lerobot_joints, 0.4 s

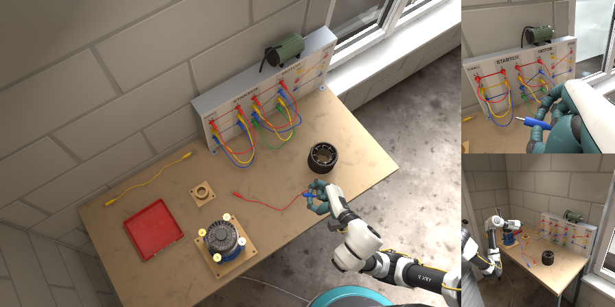R joints 17 13 132 -34 -100 82, 436 -388 315, 71 -13 -70, 0 -98 18, 1, tips 18 35 106, 20 56 108, 7 45 62, -10 43 56, -22 42 51. Torso joints 422. Base. Camera 539 -29 1418, 13 -37 -92, -97 -22 -5
{"j1.pos": 17.4, "j2.pos": 12.8, "j3.pos": 131.6, "j4.pos": -33.7, "j5.pos": -100.3, "j6.pos": 81.5, "grip.pos": 1, "thumb_x.pos": 18.1, "thumb_y.pos": 34.7, "thumb_z.pos": 105.9, "index_x.pos": 20.1, "index_y.pos": 55.5, "index_z.pos": 107.6, "middle_x.pos": 6.7, "middle_y.pos": 45.3, "middle_z.pos": 62.4, "ring_x.pos": -10.2, "ring_y.pos": 43.3, "ring_z.pos": 55.7, "little_x.pos": -22.0, "little_y.pos": 41.6, "little_z.pos": 50.6, "t1.pos": 422.3, "forward.pos": 0.0, "left.pos": 0.0, "turn_left.pos": 0.0}

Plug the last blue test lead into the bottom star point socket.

{"j1.pos": 19.4, "j2.pos": 11.4, "j3.pos": 130.7, "j4.pos": -37.5, "j5.pos": -100.9, "j6.pos": 80.4, "grip.pos": 0, "thumb_x.pos": 18.1, "thumb_y.pos": 38.7, "thumb_z.pos": 103.9, "index_x.pos": 19.1, "index_y.pos": 50.5, "index_z.pos": 104.6, "middle_x.pos": 6.7, "middle_y.pos": 44.8, "middle_z.pos": 62.8, "ring_x.pos": -10.2, "ring_y.pos": 43.0, "ring_z.pos": 55.7, "little_x.pos": -21.4, "little_y.pos": 41.3, "little_z.pos": 50.8, "t1.pos": 422.3, "forward.pos": 0.1, "left.pos": 0.2, "turn_left.pos": 0.0}
